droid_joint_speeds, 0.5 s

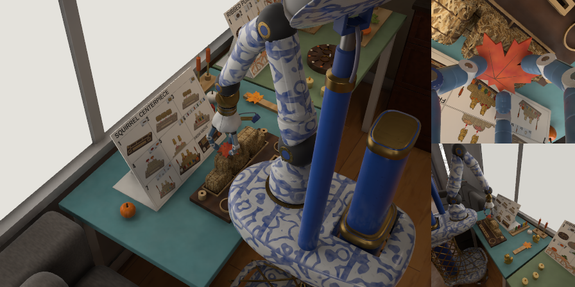R joints 15 13 -1 141 1 26 -111, 334 -74 155, 0 1 -100, -8 100 1, 42, tips 0 -27 147, 25 15 147, -26 15 147. Torso joints 563. Base. Camera -296 935 1320, 40 -60 -70, -84 -55 -1

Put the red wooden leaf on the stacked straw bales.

[0.03, 0.07, 0.01, 0.01, 0.03, -0.09, -0.03, 0.81, 0.000, 0.000, 0.000, 0.000, 0.000, 0.000, 0.000, 0.000, 0.000, 0.000, 0.000, 0.000, 0.000]
